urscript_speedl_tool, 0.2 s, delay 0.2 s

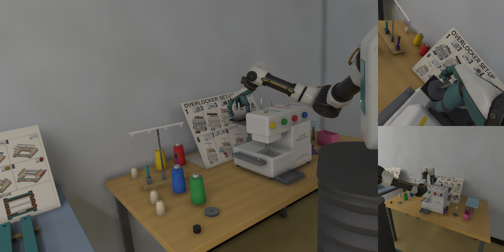R 208 295 1288, 1 100 0, -75 1 66, 68, tips 15 5 125, 24 88 126, 6 88 126, -10 41 66, -21 39 59. Base. Camera 1277, -3 25 97, 99 10 0

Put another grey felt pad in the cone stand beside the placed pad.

speedl(in_tool([0.007, -0.003, -0.162, 0.00, 0.01, -0.04]), a=5)
rq_move(73)
set_thumb([0.000, -0.007, 0.000])
set_index([0.000, 0.000, 0.000])
set_middle([0.000, 0.006, 0.000])
set_ring([0.000, 0.000, 0.000])
set_little([0.000, 0.000, 0.000])
set_base([0.000, 0.000, 0.00])
